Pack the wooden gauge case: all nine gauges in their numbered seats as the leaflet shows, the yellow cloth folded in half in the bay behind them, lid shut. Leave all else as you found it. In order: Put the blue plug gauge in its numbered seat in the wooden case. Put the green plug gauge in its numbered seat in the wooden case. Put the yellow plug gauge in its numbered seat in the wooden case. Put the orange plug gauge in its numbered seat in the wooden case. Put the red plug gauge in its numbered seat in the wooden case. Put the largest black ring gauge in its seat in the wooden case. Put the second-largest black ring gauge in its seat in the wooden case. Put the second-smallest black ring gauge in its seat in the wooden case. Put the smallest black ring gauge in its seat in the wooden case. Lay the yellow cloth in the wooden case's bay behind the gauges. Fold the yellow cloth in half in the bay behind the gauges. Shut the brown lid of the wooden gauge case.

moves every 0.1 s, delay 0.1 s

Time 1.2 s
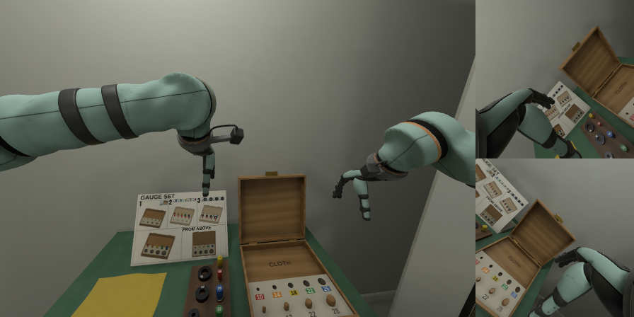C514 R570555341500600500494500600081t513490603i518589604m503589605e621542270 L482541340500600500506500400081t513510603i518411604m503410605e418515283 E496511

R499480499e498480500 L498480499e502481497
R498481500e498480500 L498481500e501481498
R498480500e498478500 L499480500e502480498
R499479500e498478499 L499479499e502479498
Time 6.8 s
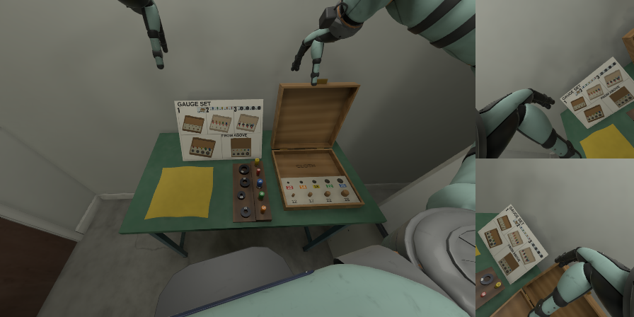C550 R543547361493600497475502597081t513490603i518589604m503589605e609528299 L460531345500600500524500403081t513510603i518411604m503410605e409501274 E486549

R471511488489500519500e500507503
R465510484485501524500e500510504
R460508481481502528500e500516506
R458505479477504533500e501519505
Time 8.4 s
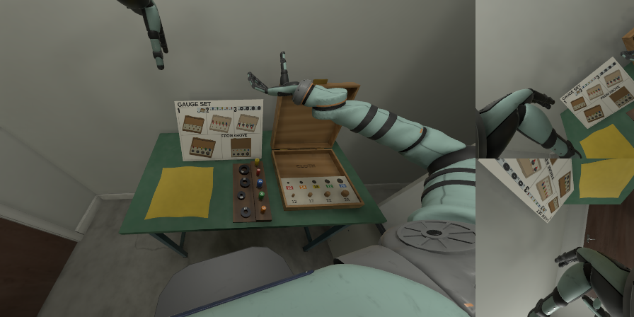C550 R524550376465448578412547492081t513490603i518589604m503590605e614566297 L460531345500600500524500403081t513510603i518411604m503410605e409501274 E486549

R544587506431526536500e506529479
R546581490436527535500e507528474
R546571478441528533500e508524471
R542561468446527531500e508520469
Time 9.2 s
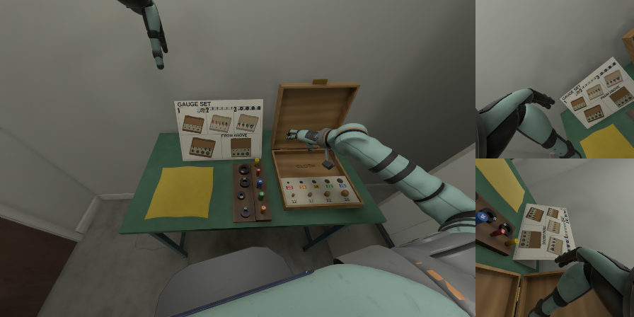C550 R563614359508590542422480559081t513490603i518589604m503590605e621585272 L459531345500600500524500403081t513510603i518411604m503410605e409501274 E486549

R526517461475514508500e506501475
R520511467480512506500e505499480
R514507474484509504500e504498486
R509503482489505502500e503498491
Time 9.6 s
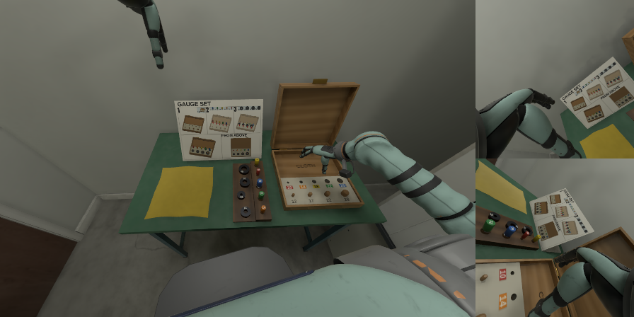C550 R573621343501600507437495578081t513490603i518589604m503590605e624586260 L459530345500600500524500403081t513510603i518411604m503410605e409501274 E486549

R504500491495503501500
R501499496498501500500
hold
hold
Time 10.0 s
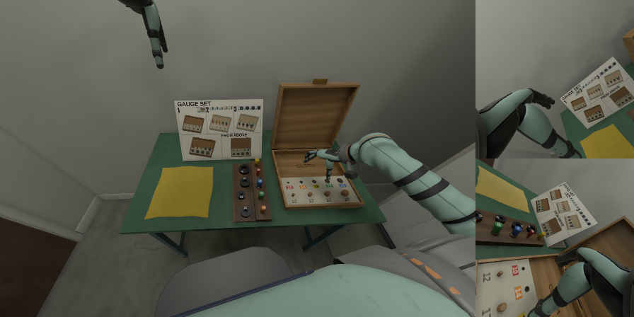C550 R575622339500600500440500580081t513490603i518589604m503590605e624585258 L459530345500600500524500403081t513510603i518411604m503410605e409501274 E486549

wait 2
R499498499
R498497498
R498497498
hold
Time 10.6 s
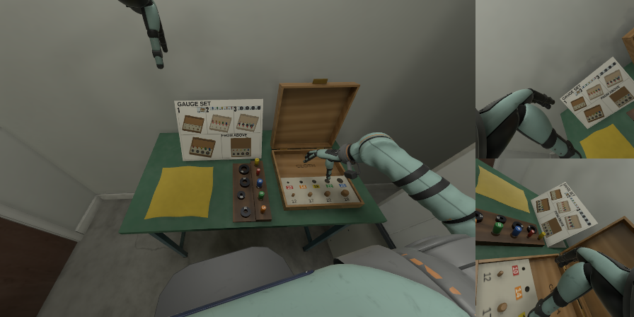C550 R575622339500600500440500580081t513490603i518589604m503590605e625585258 L459530345500600500524500403081t513510603i518411604m503410605e409501274 E486549

hold
R490502499t500505501i500495501m500495500
R479506500t500510501i500490501m500489500
R467510501t500508501m500488500
R458513501t500506500m500495500e483523519
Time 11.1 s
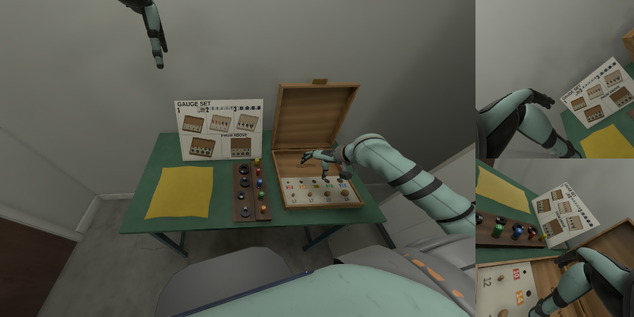C550 R570623339500600500440500580078t513494604i518584605m503585605e623587260 L459530345500600500524500403081t513510603i518411604m503410605e409501274 E486549

R454514501e478528520
R453515501t500507501i500496501m500498500e475527520
R453515500t500502500i500498500e472527519
R453515500t500506500i500496500
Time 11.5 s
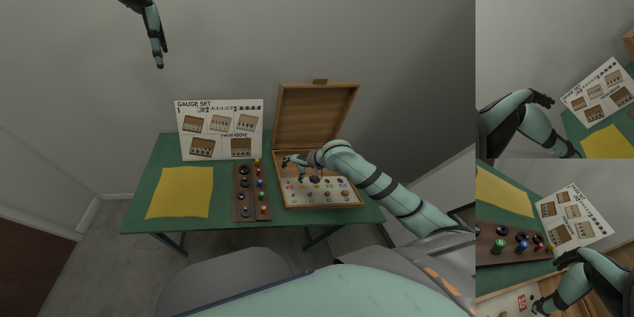C550 R553630340500600499440501580067t513500604i518579605m503579605e614597269 L459531345500600500524500403081t513510603i518411604m503410605e409501274 E486549

R454515501t500512500i500493500m500497500
R456513501t500499500i500501500m500499500
R466510500
R477506499m500501500
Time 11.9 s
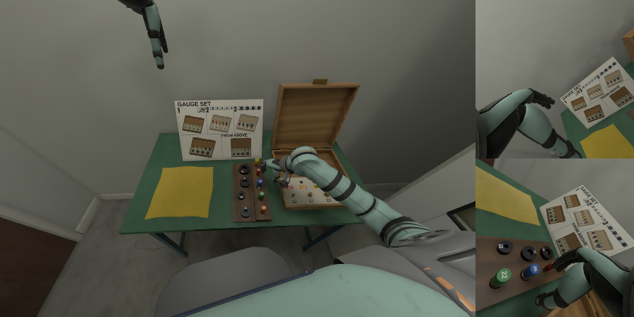C550 R533637341500600499440501580053t513509605i518573606m503576605e600608277 L460531345500600500524500403081t513510603i518411604m503410605e409501274 E486549

R488503499
hold
hold
hold
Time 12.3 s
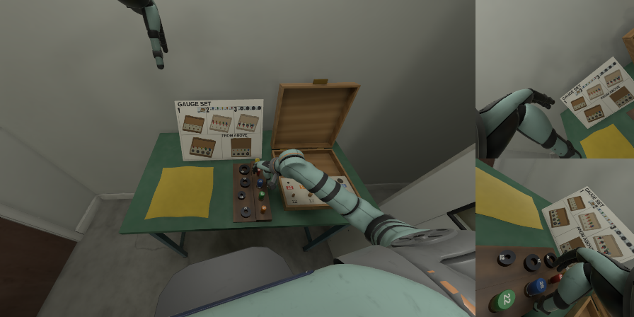C550 R525641341500600500440500580062t513503605i518577606m503576605e596611279 L460531345500600500524500403081t513510603i518411604m503410605e409501274 E486549

hold
hold
hold
R499505498t500501500i500498500m500497500
R499512497t500507500i500493500m500492500
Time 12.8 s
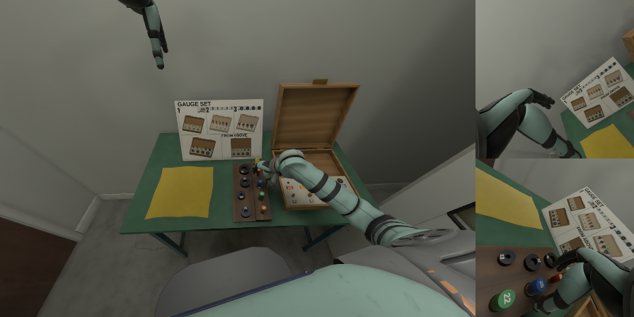C550 R525641341500600500440500580062t513503605i518577606m503576605e596611279 L460531345500600500524500403081t513510603i518411604m503410605e409501274 E486549

R499516497t500510500i500489500m500488500
R500518498t500510500i500489500m500488500
R500514499t500510500i500489500m500488500
R499508499t500510500i500488500m500488500
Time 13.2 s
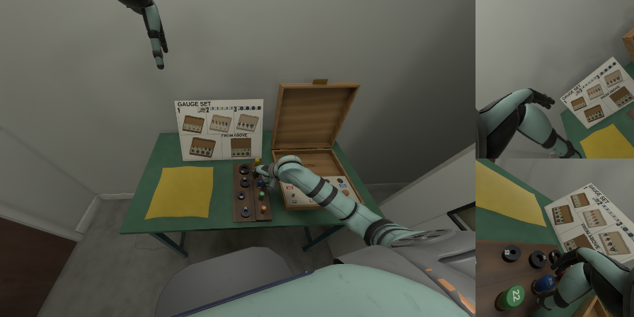C550 R524648341500600500440500580043t513511605i518567606m504566605e595613276 L460531345500600500524500403081t513510603i518411604m503410605e409501274 E486549

R499503499t500510500i500488500m500495500
Rt500510500i500493500m500499500
Rt500505500i500496500m500502500
Rt500501499i500497499m500499499
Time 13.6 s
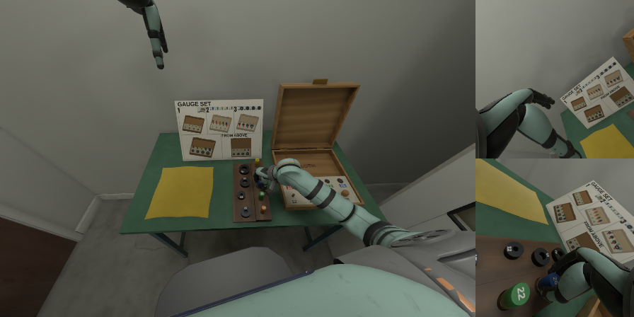C550 R524651341500600500440500580022t513522605i518555606m504557605e594614275 L460531345500600500524500403081t513510603i518411604m503410605e409501274 E486549

Rt500507498i500491498m500495499
R500498499t501514495i499487496m500493498
R500493499t502518494i499487495m500493498
R500485499t502518494i499487495
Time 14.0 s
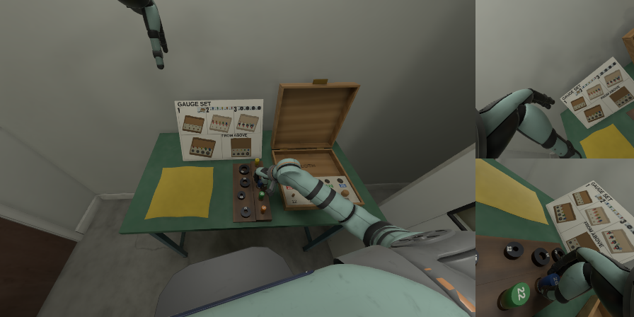C550 R524651341500600500440500580019t513523605i518553606m503556605e594614275 L460531345500600500524500403081t513510603i518411604m503410605e409501274 E486549

R500474499t502516495i499488496
R503466499i500493498m501493498e504493509
R516468500t500504499i501500500m500497500
R531475501t499491504i501509503m500503502
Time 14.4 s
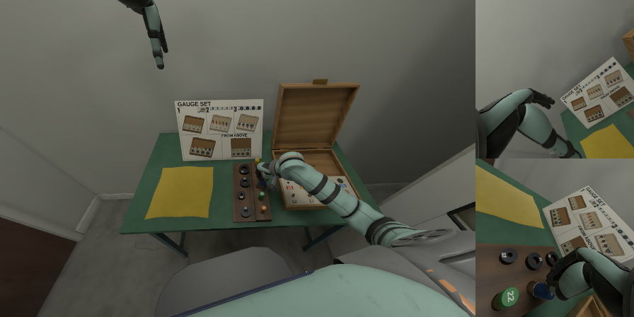C550 R525641341500600500440500580000t514535601i517544603m504550603e596611278 L460531345500600500524500403081t513510603i518411604m503410605e409501274 E486549

R542486502
R547496503i500507502
R549500503e526483479
R549501503e522484479
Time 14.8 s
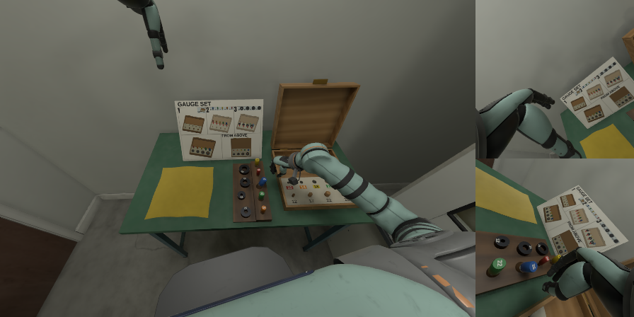C550 R542634342500600500440500580012t513528605i518552605m504552605e609603273 L460531345500600500524500403081t513510603i518411604m503410605e409501274 E486549

R547500503t500499500e520483481
R548500503e518483482
R548500503e516484484
R548499503e513485486
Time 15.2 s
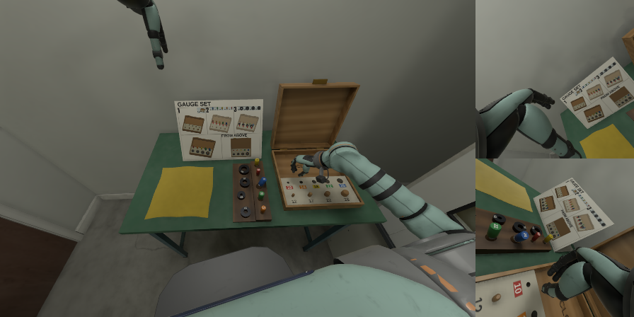C550 R564635344500600500440500580014t513526605i518553605m504553605e618595264 L459531345500600500524500403081t513510603i518411604m503410605e409501274 E486549

R548500502e510487487
R548500502e507490490
R548500503
R548500503
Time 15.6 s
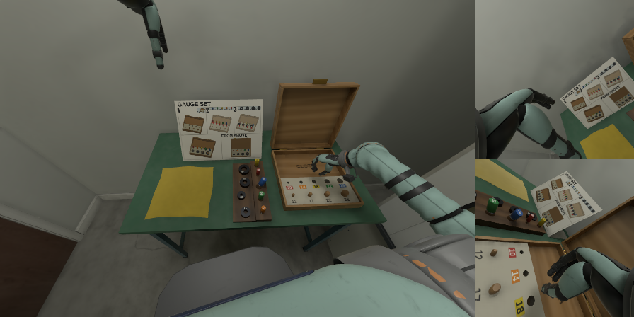C550 R586636345499600500440500580014t513526605i518553605m504553605e622589258 L459531345500600500524500403081t513510603i518411604m503410605e409501274 E486549

R546501502
R542504502
R536508502
R529511501
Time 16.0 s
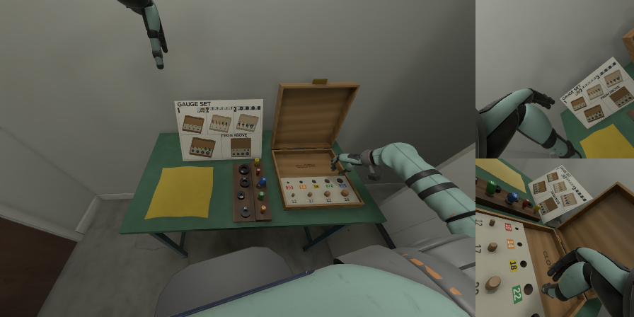C550 R607637347499600500440500580014t513526605i518553605m504553605e623587258 L459531345500600500524500403081t513510603i518411604m503410605e409501274 E486549

R522511501
R516510500
R508505499
R502500499
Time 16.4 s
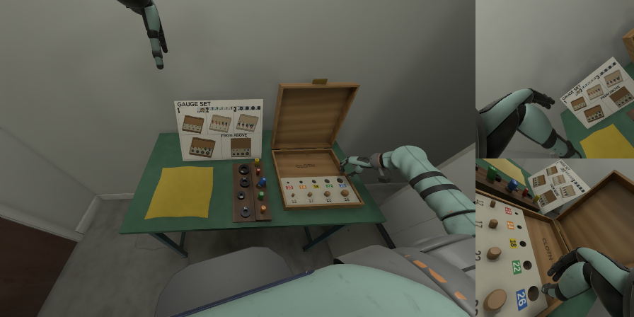C550 R617643348499600500440500580014t513526605i518553605m504553605e622589260 L459531345500600500524500403081t513510603i518411604m503410605e408501274 E486549

hold
hold
hold
R489495498t500495500i500505500m500505500
R477491497t500489500i500511500m500511500
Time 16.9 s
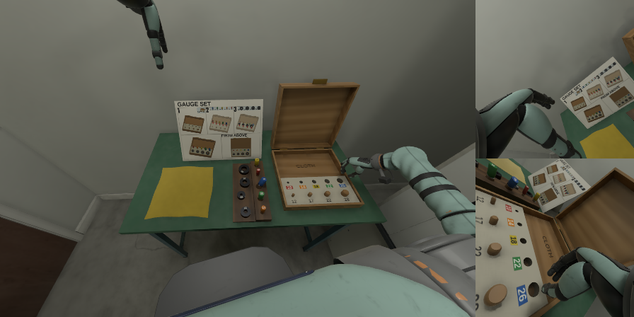C550 R618643348500600500440500580014t513526605i518553605m504553605e622590260 L459531345500600500524500403081t513510603i518411604m503410605e409501274 E486549

R465487497t500485500i500515500m500514500
R455485496t500482500i500518500m500517500e501499496
R450486495t500485500i500515500m500515500
R449489496
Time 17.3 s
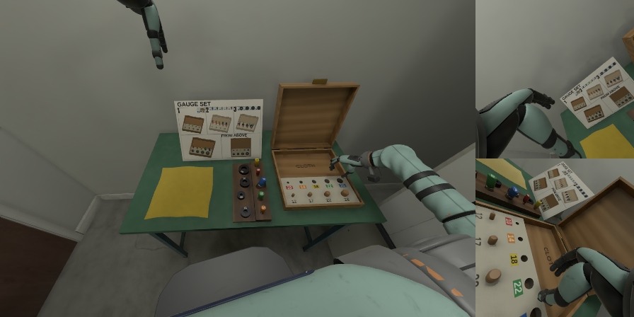C550 R604639347501600500440501580043t513512605i518567606m503567605e623588258 L459531345500600500524500403081t513510603i518411604m503410605e408501274 E486549

R449493496
R448495496e494509509
R448497496e491513511
R448498496e489515514
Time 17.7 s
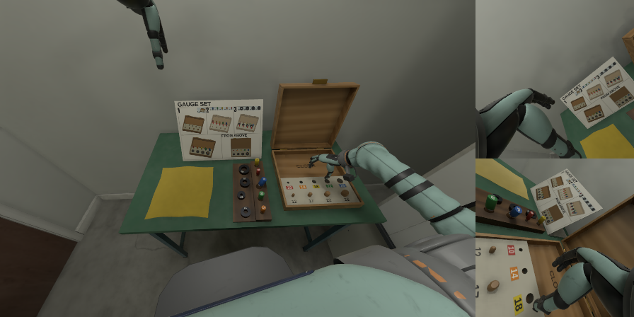C550 R581636346501600500440501580062t513502605i518577606m503577605e622590260 L459531345500600500524500403081t513510603i518411604m503410605e409501274 E486549

R448498495e486516516
R448499495e483518517
R448498495e479519519
R448499495
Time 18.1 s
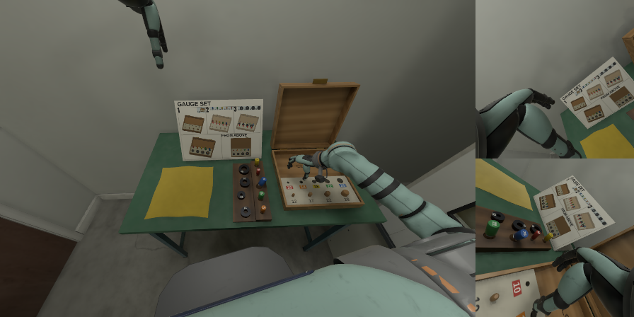C550 R561636345501600500440501580062t513502605i518577606m503577605e616597267 L459530345500600500524500403081t513510603i518411604m503410605e409501274 E486549

R450499496
R452498496
R461498496
R473498497
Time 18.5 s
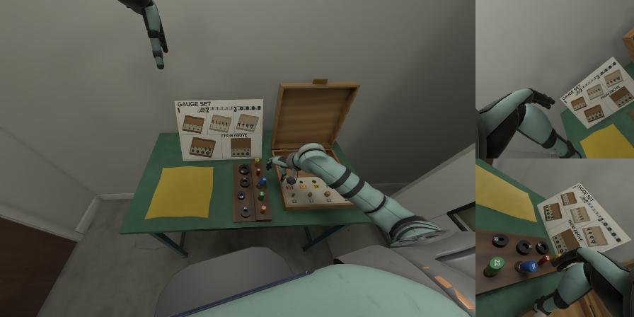C550 R536636343500600500440501580062t513502605i518577606m503577605e605605277 L460531345500600500524500403081t513510603i518411604m503410605e409501274 E486549

R487498498
R496498498
hold
hold
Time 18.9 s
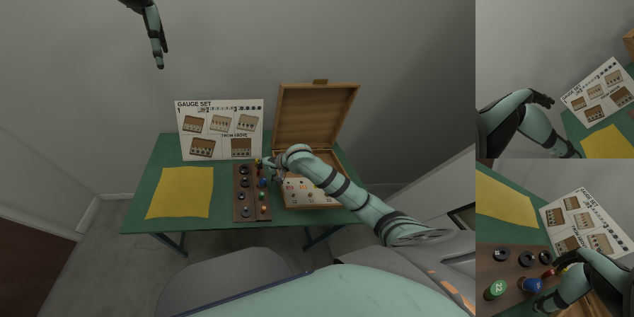C550 R529636342500600500440500580062t513502605i518577606m503577605e600607280 L460531345500600500524500403081t513510603i518411604m503410605e409501274 E486549

hold
hold
R500501499499500503500i500498500m500498500
R501504499498500507500t500501500i500499500m500499500
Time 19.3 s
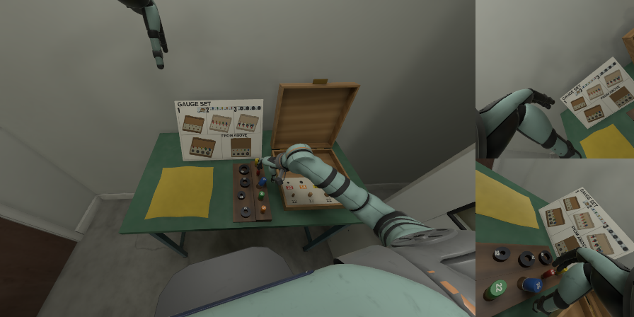C550 R529636342499600499440500580062t513502605i518577606m503577605e600607280 L460531345500600500524500403081t513510603i518411604m503410605e409501274 E486549

R502506500496500510500t500508500i499495500m500497500
R503507500495500512500t500502500i500499500m500499500e502504489
R503508500495500513500t500506500i500496500m500497500
R502508500495500512500t500498500i500501500m499500500
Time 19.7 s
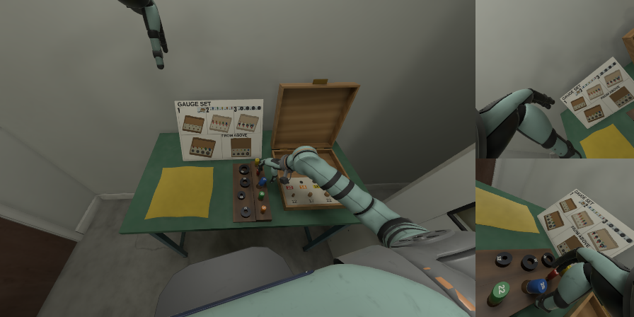C550 R530640343483598493440496580056t513506605i518574606m504575605e601608276 L460531345500600500524500403081t513510603i518411604m503410605e409501274 E486549

R501507499496500510500m500501500
R501504499498501508500m500501500
R500501499499501504500
hold
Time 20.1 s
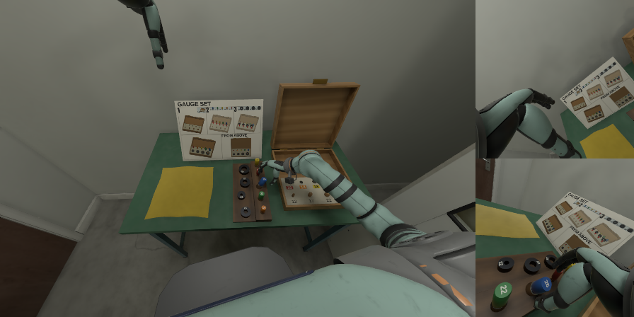C550 R530643343469594488442492581057t513505605i518574606m503575605e602609272 L460531345500600500524500403081t513510603i518411604m503410605e409501274 E486549

hold
R497505498i500498500m500497500
R495511497t500506500i500493500m500492500
R495511497t500509500i500489500m500488500
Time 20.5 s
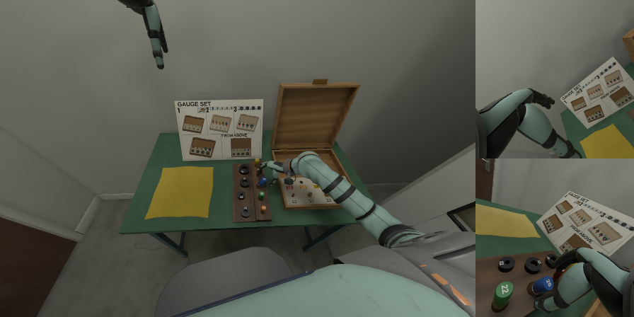C550 R530644343469594488442492581057t513505605i518574606m503574605e602610272 L460531345500600500524500403081t513510603i518411604m503410605e409501274 E486549

R496510498i500489500m500488500
R497506498t500509500i500488500m500488500
R498503498t500510500i500487500m500488500
Rt500510500i500493500m500495500
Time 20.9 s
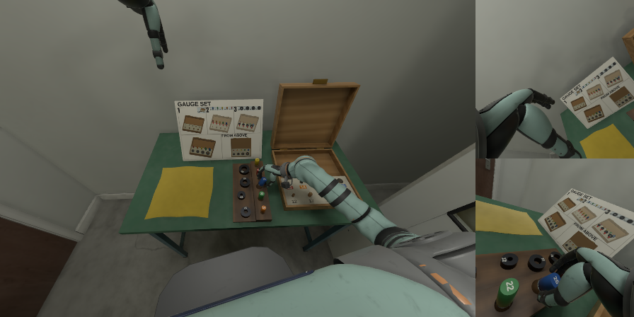C550 R528649342469594488442492581032t513515605i518560606m503559605e599612271 L460531345500600500524500403081t513510603i518411604m503410605e409501274 E486549

Rt500512500i500493500m500494500
Rt500504499i500496499m500498500
Rt501509497i500490497m500495498
Rt501516494i499486495m500493497
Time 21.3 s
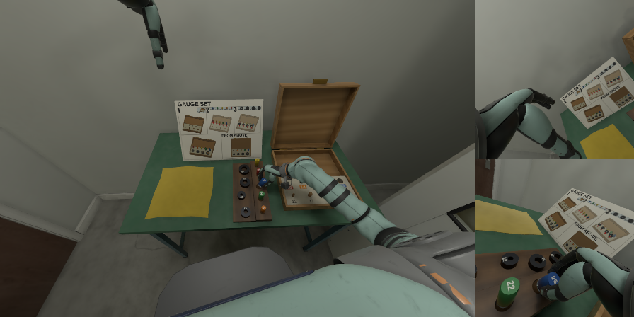C550 R528649342469594488442492581020t513522606i518554606m503554606e599612271 L460531345500600500524500403081t513510603i518411604m503410605e409501274 E486549

R500498499
R501494499t502519494i499486495
R502490499t502520493i499485494m501493497
R503486500501500498500t502521493
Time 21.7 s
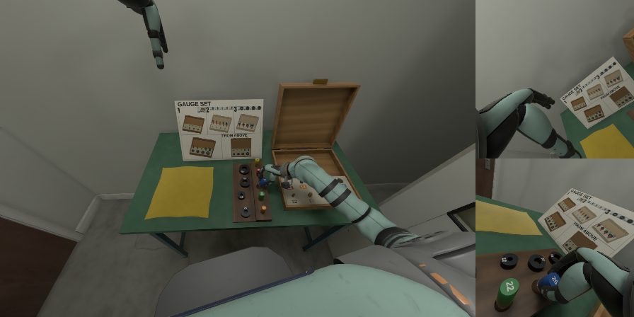C550 R528648342469594488442492581018t513522604i518553606m503553605e600612270 L460531345500600500524500403081t513510603i518411604m503410605e409501274 E486549

R502482500502500496500i499484494
R500482499503499492500t502522492
R498484498505499487500
R496485498505500486500
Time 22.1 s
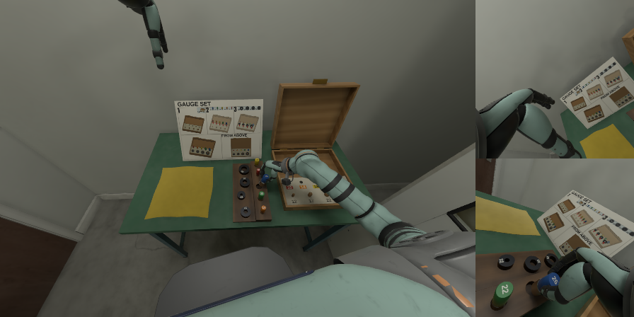C550 R529642342479597491441494580018t513522604i517552605m503553605e601609273 L460531345500600500524500403081t513510603i518411604m503410605e409501274 E486549

R496484498505500486500e494499513
R497487498505500489500e494500510
R498490498504500492500
R498494498502500495500
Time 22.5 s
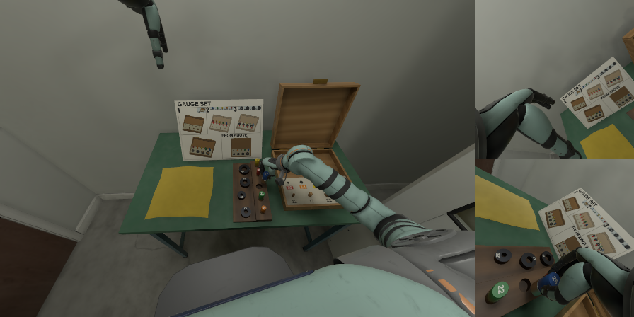C550 R529637342497600499440499580018t513523604i517552605m503553605e600608278 L460531345500600500524500403081t513510603i518411604m503410605e409501274 E486549

R499497499t502521493
hold
hold
R509498499
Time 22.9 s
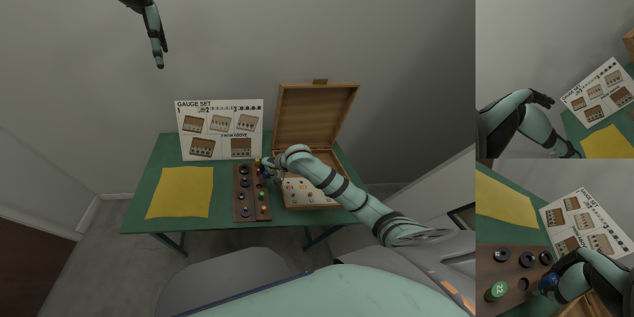C550 R528636342500600500440500580018t513522604i517552605m503553605e599608280 L460531345500600500524500403081t513510603i518411604m503410605e409501274 E486549

R521498500t501520493i500485494
R533498501
R543498501
R548498502
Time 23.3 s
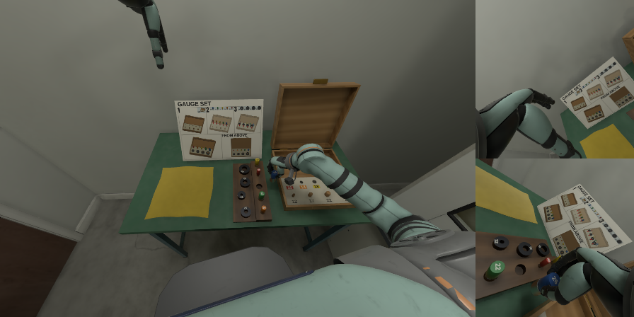C550 R540636343500600500440500580018t512522604i519552605m503553605e606604276 L460531345500600500524500403081t513510603i518411604m503410605e409501274 E486549

R548499502e523482480
R548499502e519484480
R547498502t504521493
R547498502
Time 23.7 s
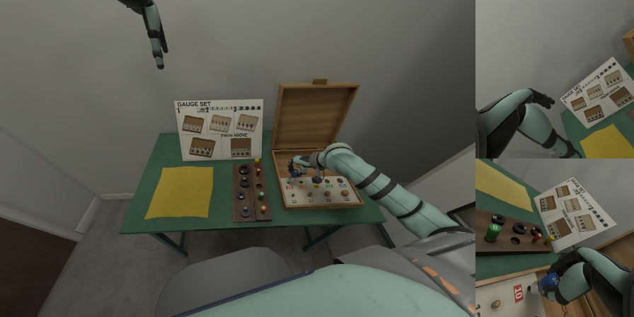C550 R559636344500600500440500580018t512522604i519551605m503553605e616596267 L459531345500600500524500403081t513510603i518411604m503410605e409501274 E486549

R548498502
R548499502
R547499502e507491489
R547498502e504495492
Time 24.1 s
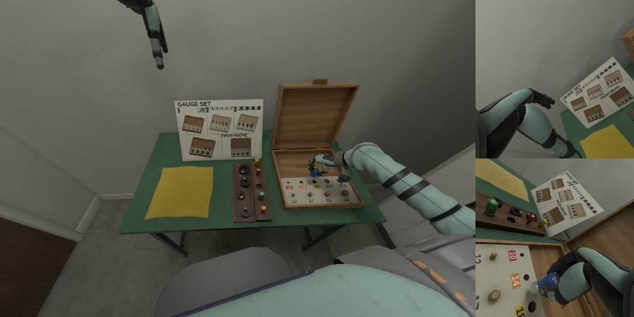C550 R581636346500600500440500580018t513522604i519552605m503553605e623588260 L459531345500600500524500403081t513510603i518411604m503410605e409501274 E486549

R547498502
R546500502
R543502502
R536506501
